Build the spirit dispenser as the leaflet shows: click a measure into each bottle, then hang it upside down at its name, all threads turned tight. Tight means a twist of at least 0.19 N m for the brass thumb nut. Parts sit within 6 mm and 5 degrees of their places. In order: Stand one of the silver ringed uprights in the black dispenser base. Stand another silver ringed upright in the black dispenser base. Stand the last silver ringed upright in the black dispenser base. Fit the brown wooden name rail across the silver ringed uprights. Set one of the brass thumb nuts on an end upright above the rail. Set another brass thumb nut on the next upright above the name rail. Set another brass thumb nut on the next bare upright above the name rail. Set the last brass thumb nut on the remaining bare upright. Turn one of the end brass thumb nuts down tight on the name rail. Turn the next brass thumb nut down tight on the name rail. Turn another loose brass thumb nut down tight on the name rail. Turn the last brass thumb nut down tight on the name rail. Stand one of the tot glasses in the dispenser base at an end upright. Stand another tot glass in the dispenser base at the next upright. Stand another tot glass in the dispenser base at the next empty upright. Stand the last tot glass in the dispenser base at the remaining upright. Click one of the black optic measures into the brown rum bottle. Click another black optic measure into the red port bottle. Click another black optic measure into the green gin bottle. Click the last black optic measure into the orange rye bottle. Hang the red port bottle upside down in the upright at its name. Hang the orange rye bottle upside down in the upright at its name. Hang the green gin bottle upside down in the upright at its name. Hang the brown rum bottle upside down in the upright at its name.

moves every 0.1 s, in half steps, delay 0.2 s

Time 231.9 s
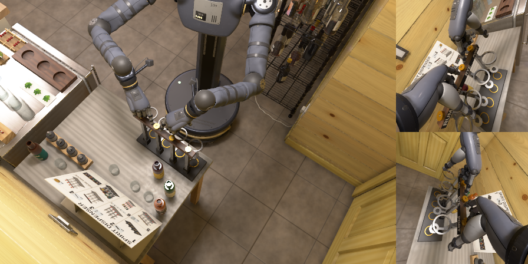C565 R460794408500600500550500413072t515488623i516606624m506543574r490540566l479539560e413771495 L495793395500600499598500521073t515512623i515393623m506456574r490460566l479461560e576784436

R515500512 L479498492
R502498525 L494498480
R498498527 L504500476i499497499
R507500526i504496502 L500502474i498493498
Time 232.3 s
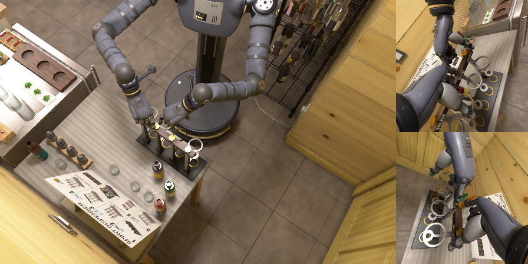C565 R464794403500600500550500413073t515488623i514608623m506543574r490540566l479539560e417771490 L491793400500600500598500521071t515512623i516397625m506456574r490460566l479461560e573785437

R516500525i505496502e490498511 L489500476i498491497
R525500517i507497502e498498501 L477500486i498489496
R534502509i508501501e504500495 L469500496i500487495
R538506507i508506499 L470498498i502488496
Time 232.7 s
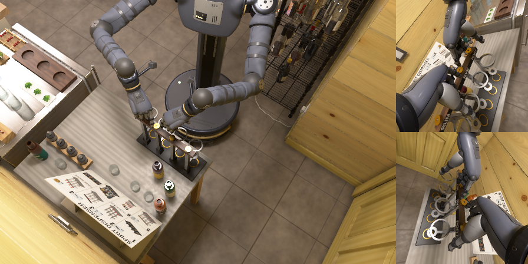C565 R464793408500600500548500412071t515488623i510603624m506543574r490540566l479539560e414771494 L491794394500600500598500521068t515512623i515402626m506456574r490460566l479461560e572782436

R531504508i505510497 L477498493i504490496
R501502521i501508497 L503498479i503495498
R465500531i497503499 L534500471i501502501
R444498498i496500500 L554500506i500503501
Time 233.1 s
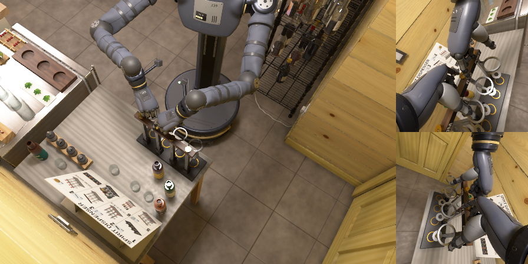C565 R470794410500600500549500413071t515488623i519603625m506543574r490540566l479539560e415771493 L485794393500600500598500521074t515512623i514390622m506456574r490460566l479461560e567779436

R439498449 L562500556e573542506
R461498446 L548502553
R487500475 L521502522i500501500
hold
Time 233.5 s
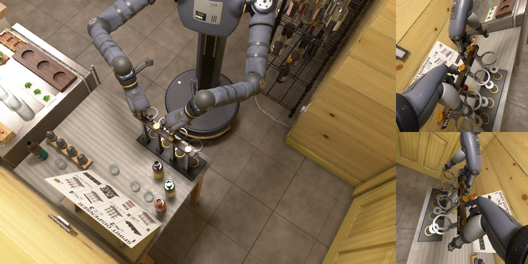C565 R459794408500600500550500413072t515488623i516606623m506543574r490540566l479539560e413770495 L494793395500600499598500521072t515512623i515394623m506456574r490460566l479461560e576783436

hold
hold
hold
R504500500 L503500498
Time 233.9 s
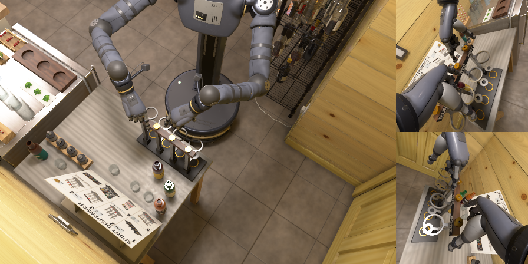C565 R458794405500600500550500413072t515488623i516606624m506543574r490540566l479539560e414770494 L497794398500600500598500521072t515512623i515395623m506456574r490460566l479461560e579785436

R504500500 L502500496
hold
R500500500
hold
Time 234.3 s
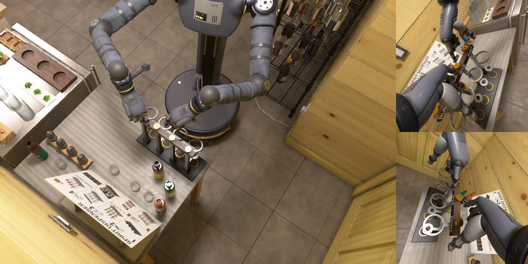C565 R458794405500600500550500413072t515488623i516606624m506543574r490540566l479539560e414770494 L497794398500600500598500521072t515512623i515395623m506456574r490460566l479461560e579785436

hold
hold
R522500486 L476500515
R543500478 L455500526
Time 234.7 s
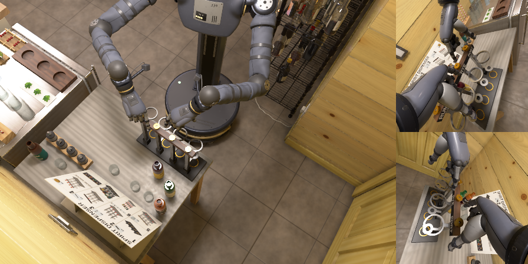C565 R458794405500600500550500413072t515488623i516606624m506543574r490540566l479539560e414770494 L497794398500600500598500521072t515512623i515395623m506456574r490460566l479461560e579785436

R535500492 L466500510
R513500513 L488500489
R499502524 L500500478i499499500
R498500527 L504500473i497497499
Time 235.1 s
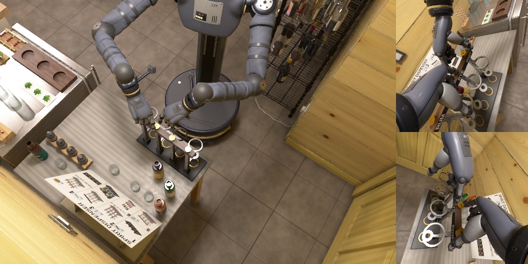C565 R464794402500600500550500413072t515488623i515606623m506543574r490540566l479539560e417770490 L491794400500600500598500521072t515512623i516395624m506456574r490460566l479461560e575784437

R507500526i504495503 L499502472i497493498
R518502521i505497502 L488502477i497491497
R529502515i507499501 L477502486i497488496
R533504507i508503500 L469502496i499486495
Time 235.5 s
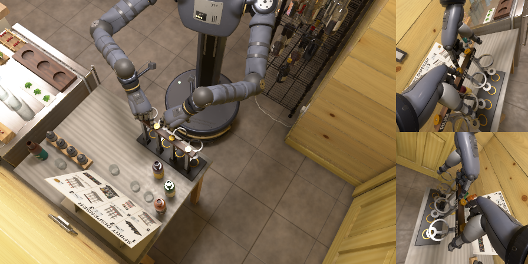C565 R463794407500600500548500412071t515488623i511605623m506543574r490540566l479539560e415771494 L491793396500600500598500520068t515512623i516403626m506456574r490460566l479461560e573782436

R531502504i506508498 L470500498i502489496
R524500511i503512497 L479500492i503494497
R492500524i499507498 L510500475i502500500
R461500527i497503499 L541500471i501503502
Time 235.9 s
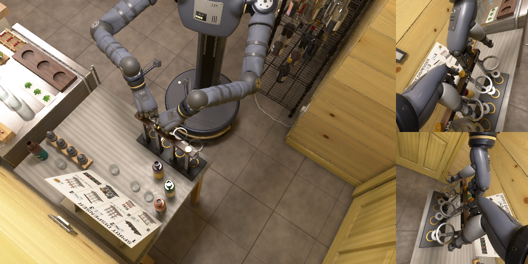C565 R469794410500600500549500413069t515488623i518600626m506543574r490540566l479539560e415772493 L486794394500600500598500521074t515512623i513391622m506456574r490460566l479461560e568780436

R444500486i497500500 L559500515i501503501
R445498440 L556500562
R488500436i499500500 L516502563
R531500459e527490464 L474500541
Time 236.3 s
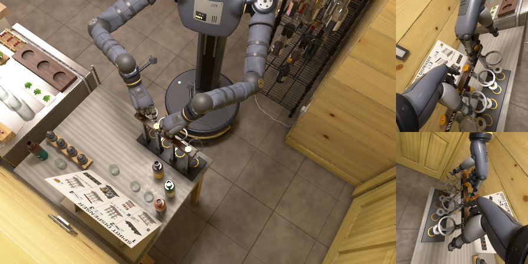C565 R463794411500600500550500413072t515488623i516606624m506543574r490540566l479539560e412772497 L492793392500600500598500521072t515512623i515394623m506456574r490460566l479461560e573781435

R531500490 L467500512
R511498514 L484500489
R500500526 L497498481
R499500529 L504500473i498497499
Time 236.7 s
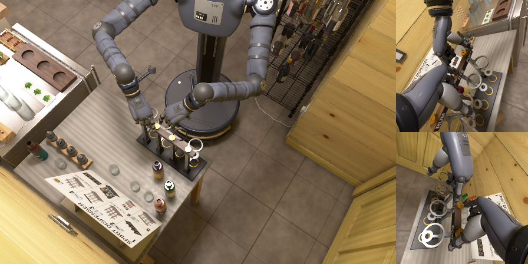C565 R464794402500600500550500413072t515488623i515606624m506543574r490540566l479539560e417770490 L491794400500600500598500521072t515512623i516395624m506456574r490460566l479461560e575785437

R507502526i504496502 L497502473i497493498
R517502523i505495502 L486500478i497491497
R527502516i507498502 L476500489i498489496
R535504511i508502500 L470500498i500488495
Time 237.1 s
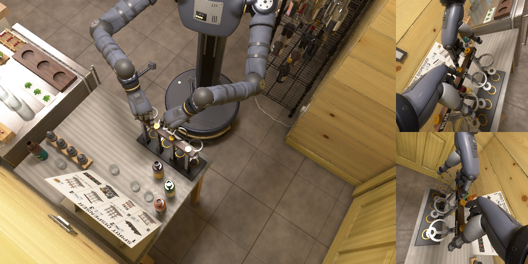C565 R464794407500600500548500413072t515488623i510606623m506543574r490540566l479539560e414771494 L491794395500600500598500521069t515512623i516402626m506456574r490460566l479461560e573782436

R538506507i508507499 L472500497i502490496
R527502509i505510497 L480498491i504492497
R493502523i500506498 L508498476i503495498
R460500530i497502499 L538500474i501500500
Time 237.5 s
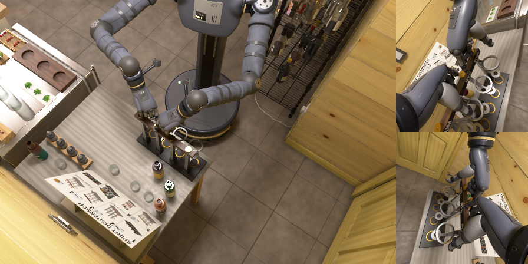C565 R469794410500600500549500413069t515488623i518601625m506543574r490540566l479539560e415771493 L486794393500600500598500521072t515512623i513394623m506456574r490460566l479461560e568780436

R442498487i496500500 L557500516i500501501
R445498440 L556500562
R490498435 L518502562
R533500458 L475502539
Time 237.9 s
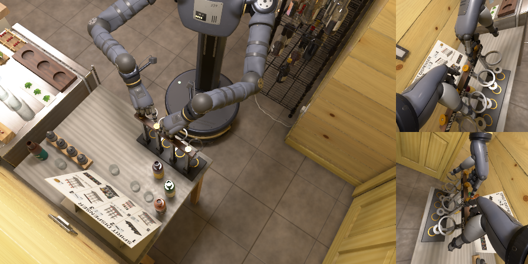C565 R462794412500600500550500413072t515488623i517606623m506543574r490540566l479539560e412771497 L492793392500600500598500521072t515512623i515395624m506456574r490460566l479461560e573781435

R531500490 L467500512
R510500515 L482498490
R498500527 L497498481
R499500529 L504500473
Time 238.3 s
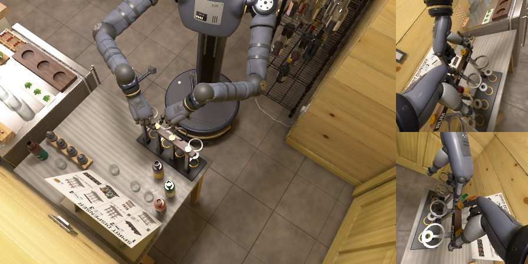C565 R464794402500600501550500413072t515488623i515606623m506543574r490540566l479539560e418770490 L491794400500600500598500521072t515512623i515395624m506456574r490460566l479461560e574785437

R509500525i504494503e486498516 L497502473i498494498
R517500523i505494503 L486500478i498492497
R528500518i507497502 L476500489i498490496
R535502511i508502500 L470500498i500488496
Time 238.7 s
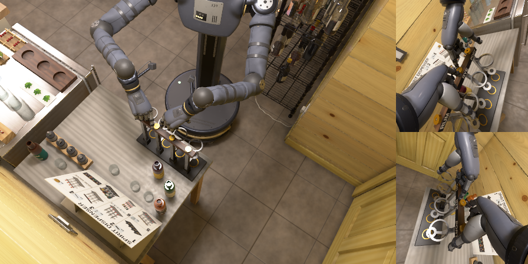C565 R464794407500600500548500412072t515488623i510606623m506543574r490540566l479539560e414771494 L491794395500600500598500521069t515512623i516401626m506456574r490460566l479461560e573782436

R538504507i507506499 L473500498i502490497
R525500510i504509498 L482500490i503496498
R493500523i500505498 L510500475i501503501
R461500527i497502499 L538500474i501505502
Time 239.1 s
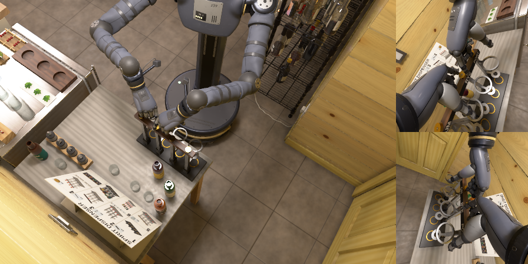C565 R469794410500600500549500413069t515488623i518601625m506543574r490540566l479539560e415771493 L485794394500600500598500521075t515512623i514389622m506456574r490460566l479461560e568780436

R442500487 L557498516
R446498442 L556500562
R491498437i499502499 L518502562
R531500459 L475502539
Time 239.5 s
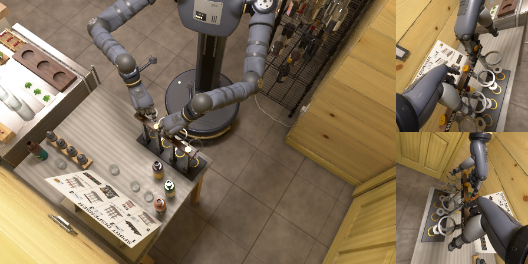C565 R462794411500600500550500413071t515488623i516603625m506543574r490540566l479539560e412771497 L492793392500600500598500521073t515512623i515393623m506456574r490460566l479461560e573781435

R530500491 L467500512
R510500515 L482498490
R500502526i501504499 L496498479i499499500
R501500528 L504500473
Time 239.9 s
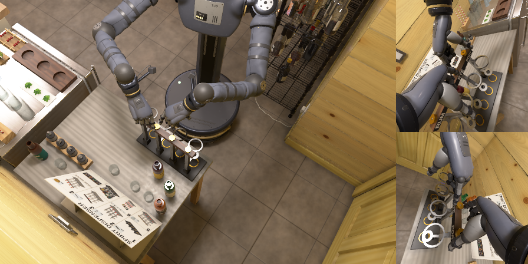C565 R464794402500600500550500413070t515488623i515602625m506543574r490540566l479539560e417770490 L491794400500600500598500521072t515512623i516395624m506456574r490460566l479461560e574785437

R509500525 L497502473i497493497
R518500521i505502500 L488502477i497491496
R529500515i507502500 L477502486i497488495
R536502508i508504500e505496492 L471502495i498483495
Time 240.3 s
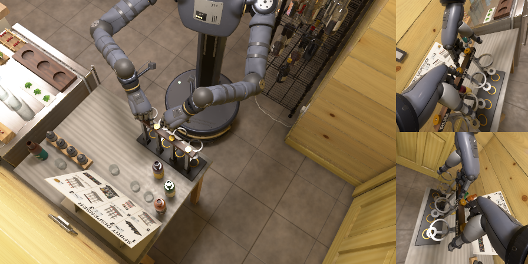C565 R463794407500600500548500413071t515488623i511605623m506543574r490540566l479539560e415771494 L491793396500600500598500520068t515512623i517403626m506456574r490460566l479461560e573783436

R539504506i509508499 L469502496
R536506512i510512497 L476502492i502486495
R505500523 L514500474i502500500
R468498528i498501499 L544498472i502505502
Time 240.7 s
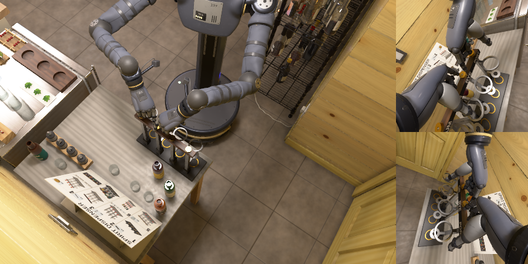C565 R468794410500600500548500412069t515488623i515600625m506543574r490540566l479539560e414771494 L485794394500600500598500521074t515512623i513390622m506456574r490460566l479461560e568780436

R440500488i496500500 L557498516i501504502
R437500445i496501499 L556500559
R464500452i498502499 L538502549
R490500480
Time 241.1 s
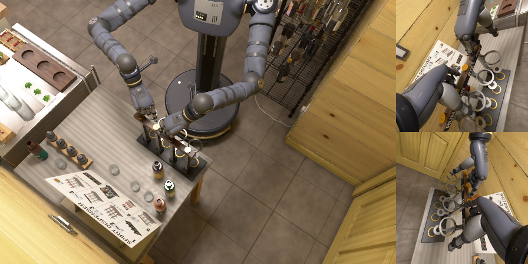C565 R463794411500600500550500413071t515488623i518604625m506543574r490540566l479539560e412771497 L492793392500600500598500521071t515512623i515396624m506456574r490460566l479461560e573781435

L502500503
hold
hold
hold
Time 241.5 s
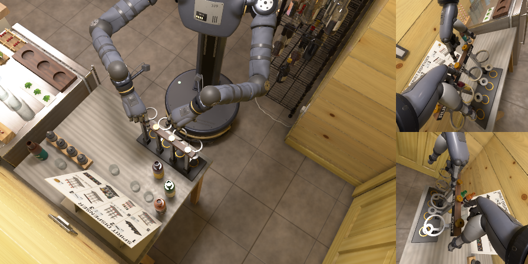C565 R458794405500600500550500413072t515488623i516606624m506543574r490540566l479539560e414770494 L498794398500600500598500521072t515512623i515395624m506456574r490460566l479461560e579786437

L500500500
hold
L498500501
hold
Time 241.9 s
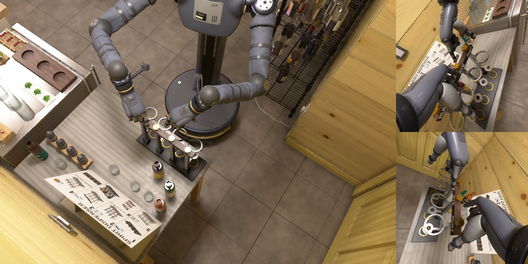C565 R458794405500600500550500413072t515488623i516606624m506543574r490540566l479539560e414770494 L497794398500600500598500521072t515512623i515394624m506456574r490460566l479461560e578786437

hold
hold
R525500487 L478500514
R544500477 L457500525
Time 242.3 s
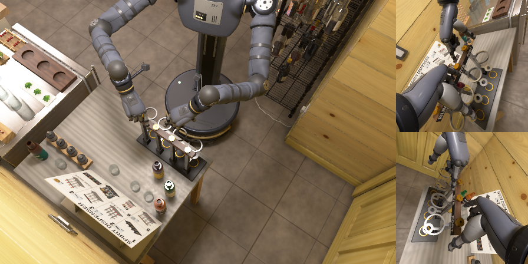C565 R458794405500600500550500413072t515488623i516606624m506543574r490540566l479539560e414770494 L497794398500600500598500521072t515512623i515394624m506456574r490460566l479461560e578786437

R534500490 L466500510
R513502513 L487500487
R502502525 L499500477
R501500528 L504500473
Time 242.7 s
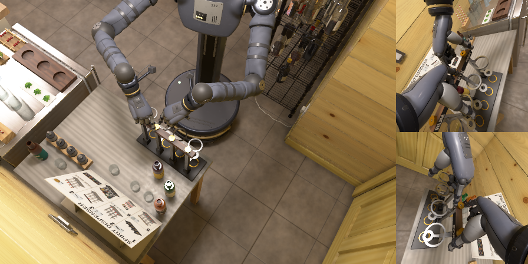C565 R464794403500600500550500413073t515488623i514607623m506543574r490540566l479539560e417770490 L491794400500600500598500521072t515512623i516396624m506456574r490460566l479461560e574785437

R506500527i504493504 L501502471i497496498
R511506521i503492504 L488502474i496496498
R519508512i503492503 L478500483i497494497
R523508507i503493503 L471500492i496490496
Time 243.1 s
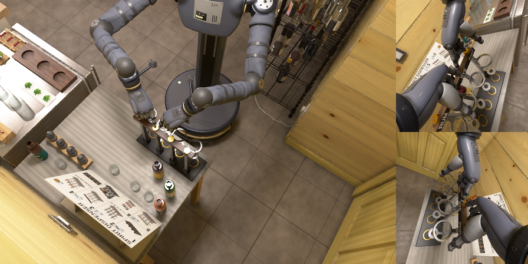C565 R465793408500600499549499413074t515488623i514609622m506543574r490540566l479539560e414771494 L491794395500600500598500520069t515512623i517400626m506456574r490460566l479461560e573783436

R523508507i502495502 L469502492i496485494
R517506508i500499500 L473504484i497480493
R487504520i499503499 L500504474i499477492
R455502526 L529504475i500477491
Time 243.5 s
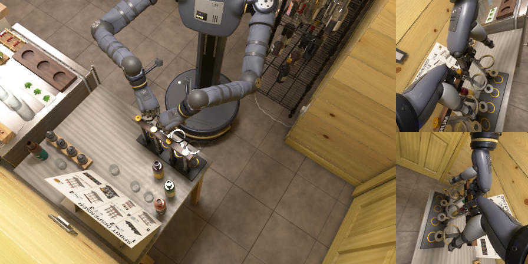C565 R471793410500600500550500413070t515488623i517602625m506543574r490540566l479539560e415772493 L486793393500600500598500521066t515512623i513407627m506456574r490460566l479461560e568780436

R439500487i499505498e485490514 L550502515i499481492e554522499
R441498440 L558500561i501496498
R470498441 L541502557i502506503
R499500465 L513504532i502509504
